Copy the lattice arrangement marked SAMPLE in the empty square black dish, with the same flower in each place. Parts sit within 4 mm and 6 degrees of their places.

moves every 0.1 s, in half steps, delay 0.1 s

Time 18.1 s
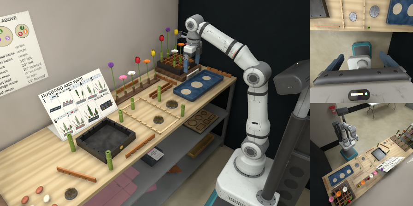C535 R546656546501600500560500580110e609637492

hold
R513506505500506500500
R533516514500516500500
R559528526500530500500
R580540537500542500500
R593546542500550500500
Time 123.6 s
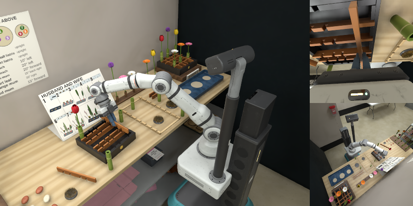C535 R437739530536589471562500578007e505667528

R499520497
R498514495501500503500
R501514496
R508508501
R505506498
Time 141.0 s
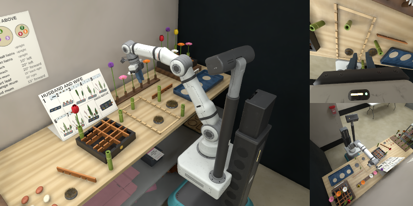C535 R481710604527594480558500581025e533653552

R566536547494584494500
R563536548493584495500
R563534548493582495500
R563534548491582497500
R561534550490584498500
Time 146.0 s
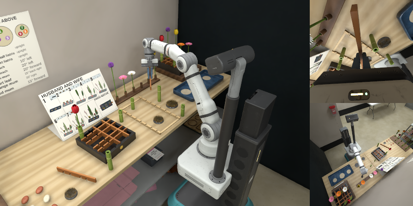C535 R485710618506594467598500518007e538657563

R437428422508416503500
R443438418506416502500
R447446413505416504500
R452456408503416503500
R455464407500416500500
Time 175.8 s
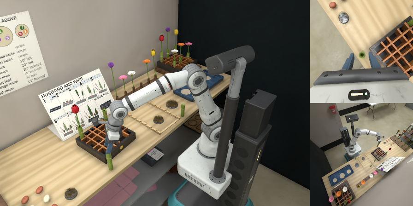C535 R436725466468594490471500596045e540643501

R499544502
R499538502
R499532502
R500518500
hold
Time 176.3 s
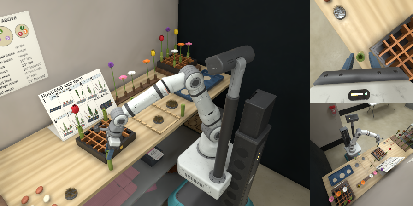C535 R436733467468594490471500596045e537644500

hold
R500500500500500500460
R500500500500500500460
R500500500500500500460
hold
hold
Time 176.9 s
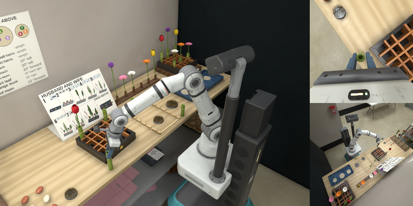C535 R436733466468594490471500596024e537644500

hold
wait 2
R500472500
R499444504
R493426521500504500500
R480428544500506500500
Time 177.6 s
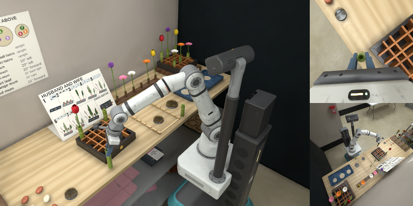C535 R435724468467594490472500596023e539643501

R465434574500510500500
R454442598500512500500
R445454612500514500500
R441460615502514501500
R439468616502514501500
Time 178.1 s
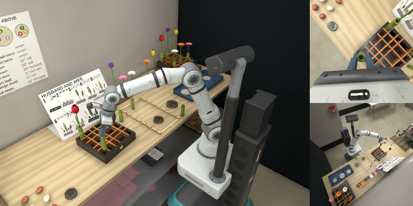C535 R425711489467594493480501598023e535645508

R436476617502514501500
R434484619499516502500
R435492615499514502500
R442512600502512501500
R453534583502510501500
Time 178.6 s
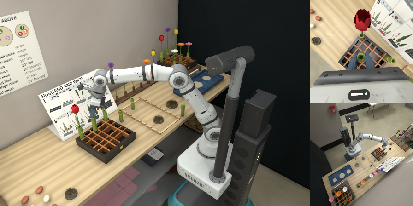C535 R408706519466594497492501600023e520653517

R472544549502508501500
R488540521
R499524502
hold
R503500499
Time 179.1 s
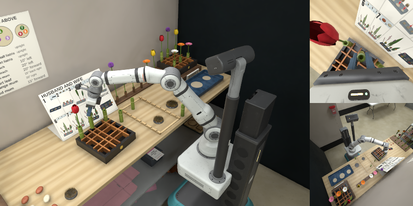C535 R403715528466594499497500600023e516656519

hold
hold
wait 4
R497508501
R497516501
R497518501
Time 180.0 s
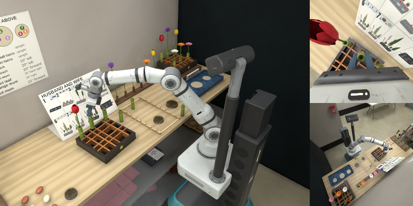C535 R403717528466594499497500600023e516656519

R500514500
R501518498
R501522498
R500518500
R500512500
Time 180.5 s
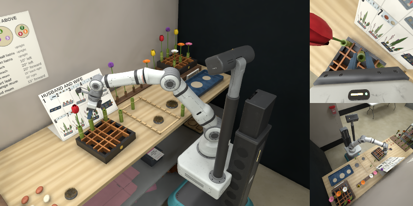C535 R403721528466594499497500600023e515656519

R500508500
hold
hold
hold
R501518503
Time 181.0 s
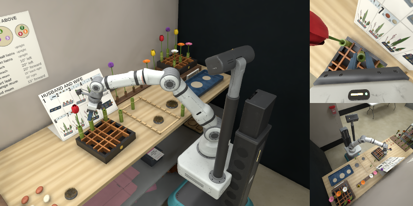C535 R403722528466594499497500600023e515657519

R501536504
R499540502
R500530500
R500518500
R500510500500500500513
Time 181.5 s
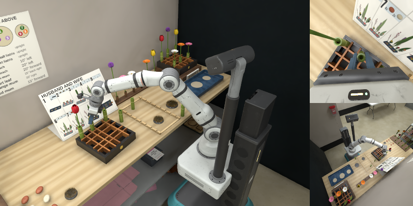C535 R403730528466594499497500600023e514657519

hold
hold
hold
R500500500
hold
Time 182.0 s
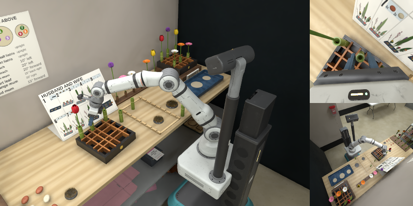C535 R403731528466594499497500600036e514658519

hold
hold
hold
R500472500
R502446501500500500508
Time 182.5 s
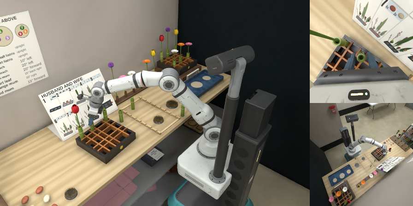C535 R403729528466594499497500600036e514657519

R511426504500502500500
R528430510501506498500
R565452521499514496500
R601480532501522492500
R624500540499526491500
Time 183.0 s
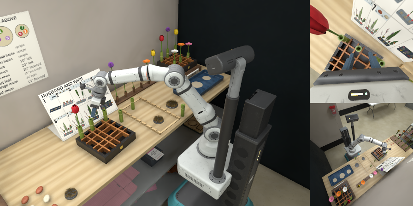C535 R418715533470595503508500600044e525650520

R629506543499528491500
R633510544498528489500
R631510543498530489500
R631510543498530489500
R631510543497528490500
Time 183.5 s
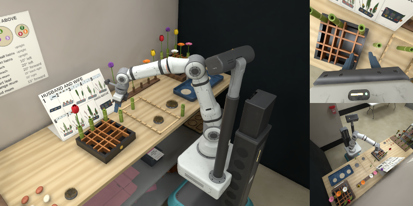C535 R448718543478597507531500595044e550639520

R632510541495528490500
R632510541495528490500
R632510541495530490500
R632510541495530490500
R631510543495528490500
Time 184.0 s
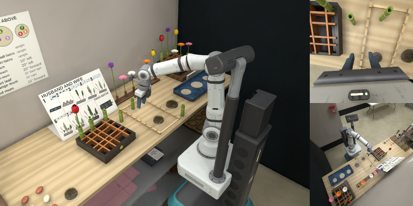C535 R482720554487599507554501584044e572635516

R631510543495528490500
R632510541495528490500
R630508541495530492500
R630508541495530492500
R630508541495528492500
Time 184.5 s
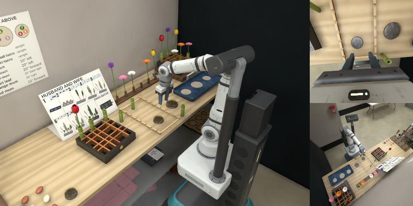C535 R515722564495600504573501568044e588636505

R628510540493528491500
R620512539494526494500
R585526529496520494500
R548536515498510495500
R519528507
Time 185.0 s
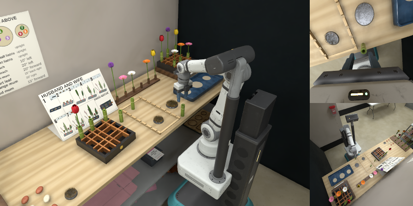C535 R540728572499600500585501553044e587637498

hold
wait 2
R499500502
hold
hold
R498516499
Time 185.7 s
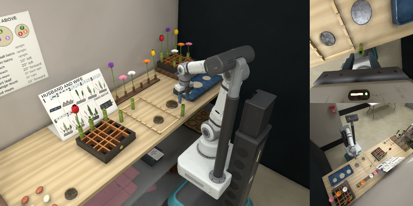C535 R541729572500600500585500553044e587637498

R499534497
R499546497
R499544497
R501538498
R500530500
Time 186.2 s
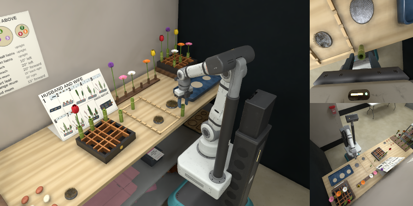C535 R540739571500600500585500553044e584636502

R500518500
hold
hold
R500498500500502500460
R500498500500502500460
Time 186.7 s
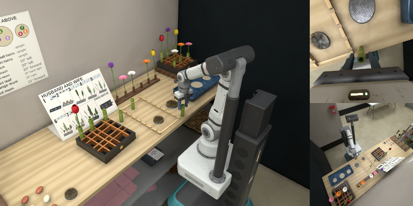C535 R540741571500600500585500553042e584636504

R500500500500500500460
R500500500500500500467
hold
hold
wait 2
R500476500
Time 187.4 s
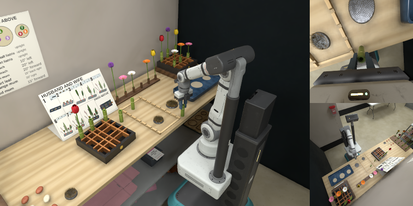C535 R540741571500600500585500553023e584636504

R498450499500498500500
R483432494500494500500
R461434486500490500500
R427444473500484500500
R402454465499476502500
